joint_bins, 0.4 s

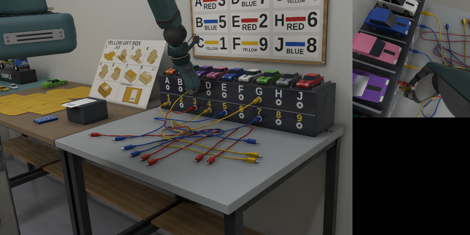R joints -28 67 84 13 122, 605 309 99, 23 70 -68, 11 -71 -70, 0, tips 14 36 124, 16 57 126, 7 45 63. Torso joints 809. Base. Camera -28 -909 407, 41 87 -28, 89 -44 -7

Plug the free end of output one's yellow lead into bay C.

127 131 116 146 139 0 128 128 128 128 128 128 128 128 128 128 128 128 128
